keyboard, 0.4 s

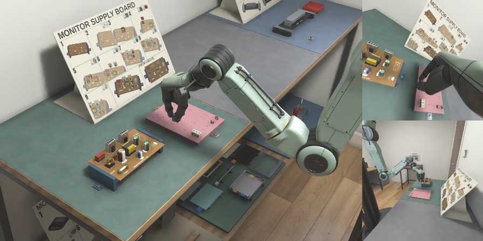R 23 772 1081, -1 100 3, -63 -3 78, 0, tips 20 42 149, 22 68 151, 8 54 76, -13 51 67. Camera 876, 3 59 81, 100 -6 0

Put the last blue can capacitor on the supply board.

> a17 s21 q16 x1
